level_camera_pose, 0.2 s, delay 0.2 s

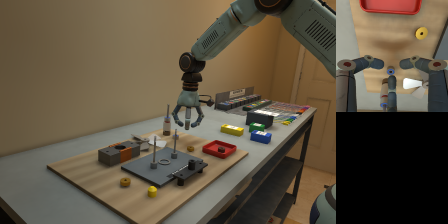R 93 282 921, 0 100 0, -91 0 -42, 34, tips 0 -26 132, 22 12 133, -21 12 132. Base. Camera 353, 2 24 97, 100 -7 0
R523570480500600500409500458034t500500500i500500500m500500500 B500500500

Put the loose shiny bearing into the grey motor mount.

R515571487500600500443500418034t500500501
